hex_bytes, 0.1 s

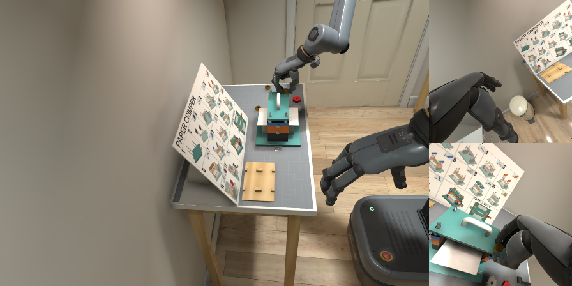R 169 667 933, 0 100 -2, -93 0 36, 17, tips 16 29 123, 25 62 125, 6 64 125, -13 42 57. L 198 450 332, 0 100 0, 100 0 -9, 96, tips 17 13 122, 29 -106 123, 6 -107 125, -18 -107 121. Base. Camera 1609, -9 69 72, 99 14 0

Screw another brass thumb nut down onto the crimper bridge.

7FC7FB8007FB80BA5DFAF800800800800800800800800800800800800800800800800800800000800800800800800800800800800800800800800800800
